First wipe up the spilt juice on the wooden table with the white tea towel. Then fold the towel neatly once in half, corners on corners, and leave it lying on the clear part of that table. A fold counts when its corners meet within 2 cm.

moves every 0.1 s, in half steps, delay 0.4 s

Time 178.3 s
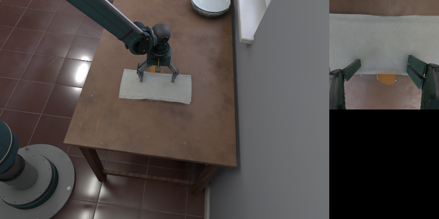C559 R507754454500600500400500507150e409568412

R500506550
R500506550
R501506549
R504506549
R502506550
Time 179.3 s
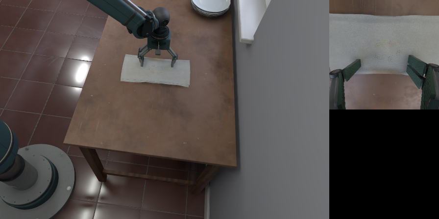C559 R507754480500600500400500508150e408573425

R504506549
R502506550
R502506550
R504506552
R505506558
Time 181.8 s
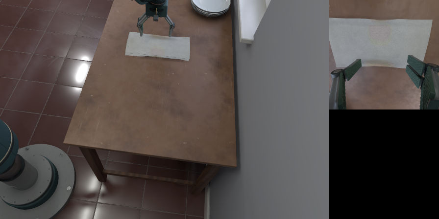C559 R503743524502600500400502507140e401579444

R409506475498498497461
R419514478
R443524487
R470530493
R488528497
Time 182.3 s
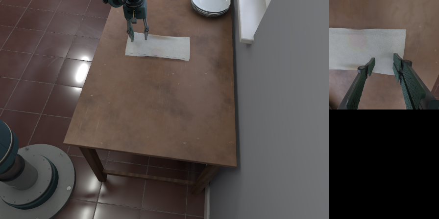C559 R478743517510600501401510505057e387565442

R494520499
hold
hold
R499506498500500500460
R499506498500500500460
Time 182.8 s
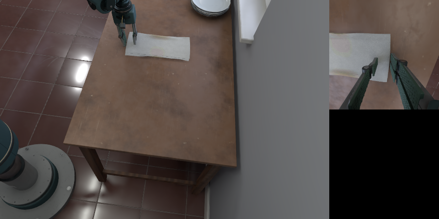C559 R467749515510600500401510505044e383562443

R500506500500500500460
hold
R500506500499500498500
R502504499499500498466
hold
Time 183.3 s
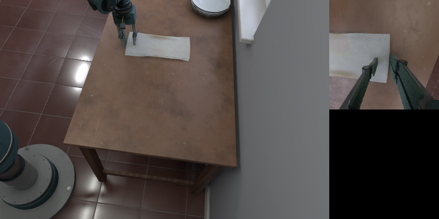C559 R467749515508600500400508505044e384563443

hold
hold
R500504500
hold
R500506500
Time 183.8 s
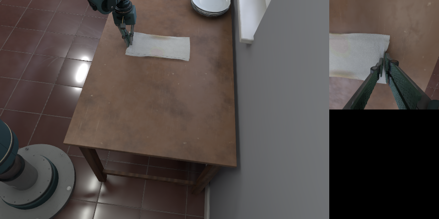C559 R467750515509600499400509505006e384563443

hold
hold
R512482499
R526456498
R542436496
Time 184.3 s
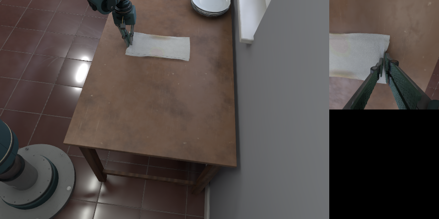C559 R467750514509600499400509505006e384563444

R555430497
R564428495
R566430496502500499500
R571434495503502500500
R577440493501502502500
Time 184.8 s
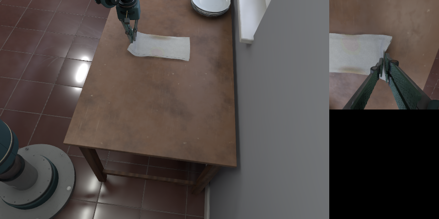C559 R474740514508600499400508504006e383560440

R582452494501502502500
R588468495
R592492494503502500500
R594516493503502500500
R590538494501502502500
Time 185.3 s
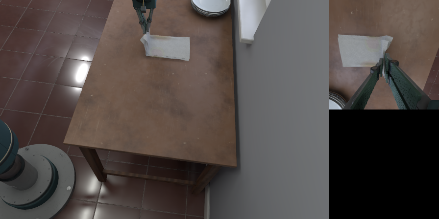C559 R493722513505600499400505505006e386558434

R582548494500502500500
R578558495502502499500
R572562494502502499500
R567562493500502500500
R556556496500502500500
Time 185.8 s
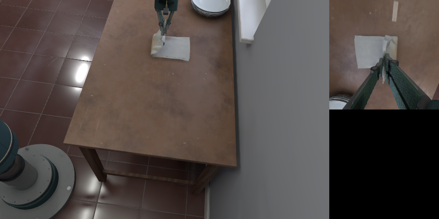C559 R517724511501600499400501507006e400570434

R548548497502502499500
R538540497
R530532497
R523522498
R513512501
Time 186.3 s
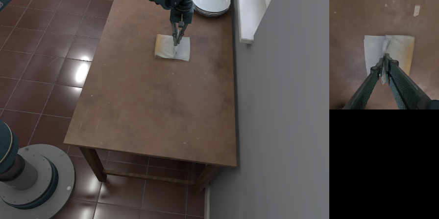C559 R535740510499600499400499509006e414590437

hold
R500500500
hold
hold
R500500500500500500540
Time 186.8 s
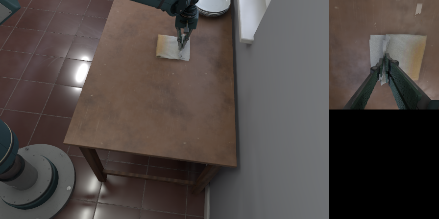C559 R541746509500600500400500509006e419599437

hold
hold
hold
hold
hold
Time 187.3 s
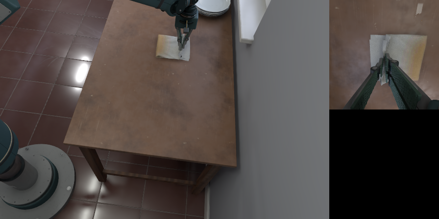C559 R541746509500600500400500509006e419599437

hold
hold
hold
hold
hold
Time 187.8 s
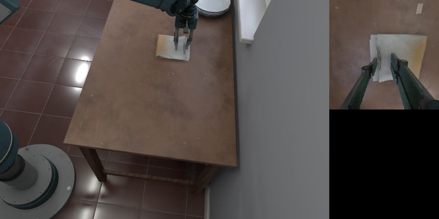C559 R541746509500600500400500509046e419599437

R510502500
R522502499
R530504497
R535504497
R539504496500500500500
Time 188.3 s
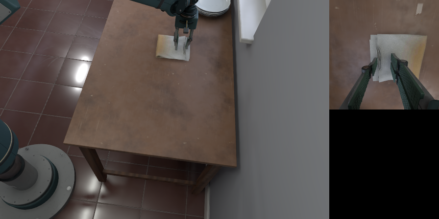C559 R541746509500600500400500509046e419599437

R539504496
R539502496
R536500496
R529486496
R520466497
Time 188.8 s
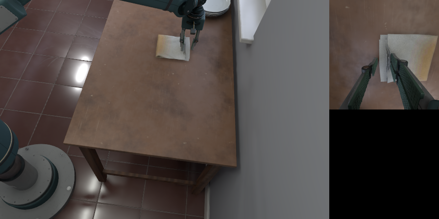C559 R550747509499600500400499509046e424606437

R510438500
R498418501
R484404502
R477402502
R474410502
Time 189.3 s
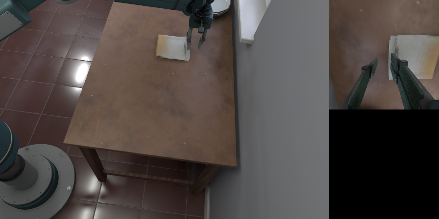C559 R558742508499600500400499509046e427613436

R477420502
R481438501
R486454501
R493476500
hold
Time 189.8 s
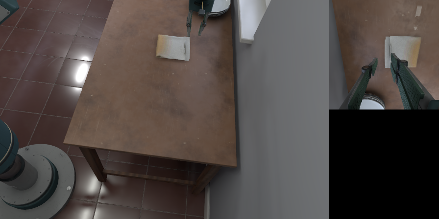C559 R554717508500600500400500509046e420597433

hold
hold
R486518501
R471538501
R458554504
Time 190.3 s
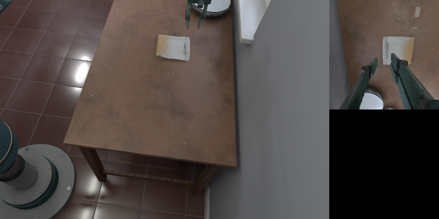C559 R551709508500600500400500509046e416590432

R448566504
R442574505
R440576507
R442578505
R448580504
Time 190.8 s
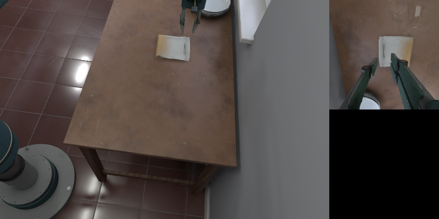C559 R544718509501600501400500509046e414587433

R467574502
R482564503
R496546501
R503528500
R510510500
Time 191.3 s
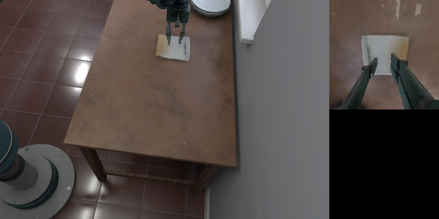C559 R529740510501600501400501509046e411586436

R516504501
R519500499
R519500499
R519500499
R517500500
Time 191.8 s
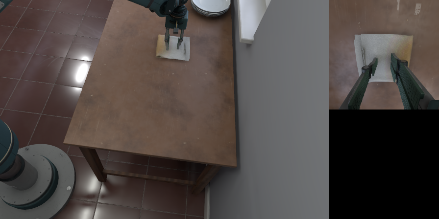C559 R529748510500600500400500509046e414592438

R512500499
hold
hold
hold
R503502500
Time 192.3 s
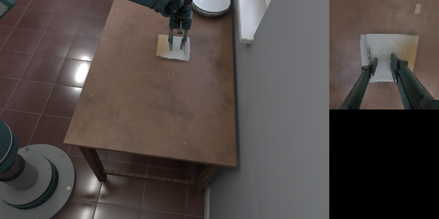C559 R534748510499600500400499509046e417595438

R506502501
R510502500
R513502498
R514502499
R513500501
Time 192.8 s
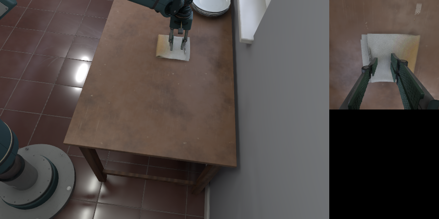C559 R535748510500600500400500509046e417596438

R507502500
hold
hold
hold
R507500500
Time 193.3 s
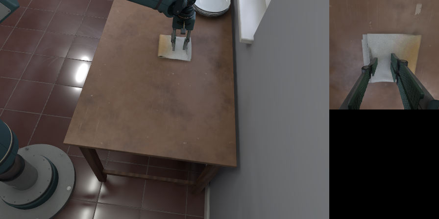C559 R538749510499600500400499509046e419598438

R514500499
R519502499
R520502500
R520500500
R517500500
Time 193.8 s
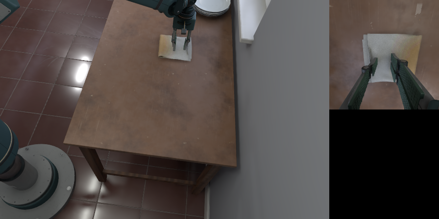C559 R539748509500600500400500509046e419598438

R512502499
hold
hold
hold
hold
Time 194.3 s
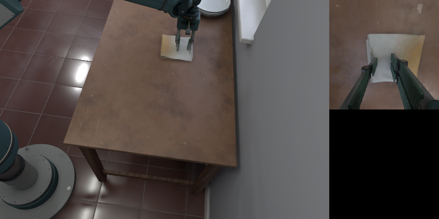C559 R544748509499600500400499509046e421602437

R500480500
R500458500
R504432499
R510418500
R514408499
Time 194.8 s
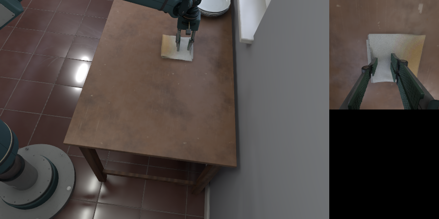C559 R544748509500600500400500509046e421603437

R522406499
R524408499
R523414498
R518434497
R513454498
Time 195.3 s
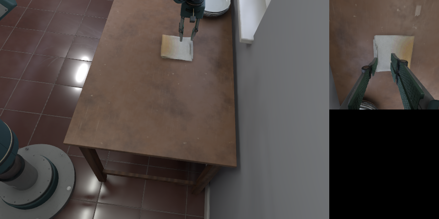C559 R547727509499600500400499509046e418595435

R508478501
R503494500
hold
hold
hold
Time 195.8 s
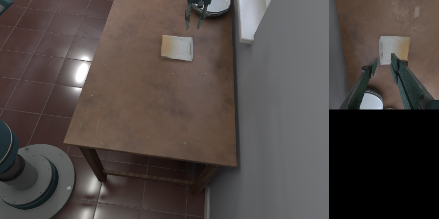C559 R551709509499600500400499509046e417591433

hold
hold
hold
hold
hold
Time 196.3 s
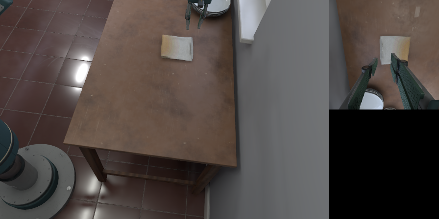C559 R551709509500600500400500509046e417590433

hold
hold
hold
hold
hold
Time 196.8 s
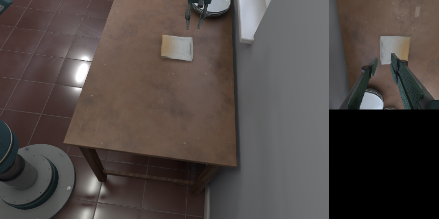C559 R551709509500600500400500509046e417590433

hold
hold
hold
hold
hold
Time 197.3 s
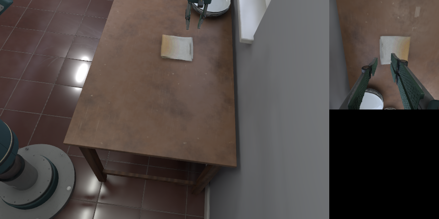C559 R551709509500600500400500509046e417590433

done
